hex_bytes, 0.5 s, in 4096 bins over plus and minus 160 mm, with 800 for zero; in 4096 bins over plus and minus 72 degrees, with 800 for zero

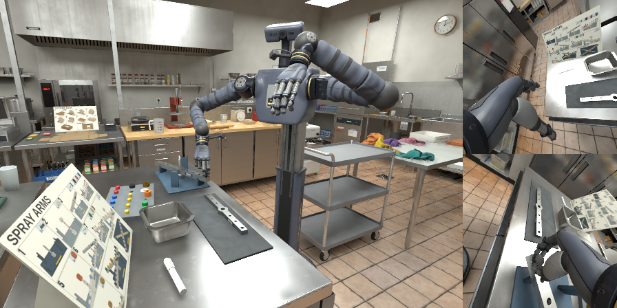R -122 409 1162, 0 100 0, 11 0 -99, 19, tips 15 30 124, 24 62 124, 6 65 125, -10 43 57, -22 42 51. L 159 65 774, 0 100 0, 59 0 81, 96, tips 15 12 123, 21 -106 124, 4 -106 125, -13 -107 122, -28 -104 102. Base. Camera 1392, 0 26 97, 100 -1 0

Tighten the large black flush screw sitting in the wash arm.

7FE8108038077FFA65F7780281A7F27FF7F27F98007F27F980180C7F5800800800800800800800800800000800800800800800800800800800800800800800800800800800800
